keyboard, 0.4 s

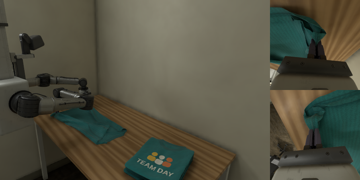R -631 624 1394, -26 96 9, 72 13 68, 3. L -439 605 1616, 13 99 0, 84 -11 52, 4. Base. Camera 690, 1 29 96, 100 -3 0

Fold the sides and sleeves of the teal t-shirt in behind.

R> a21 f24 s19 k2 l1 L> d2 f6 w5 k7 l6
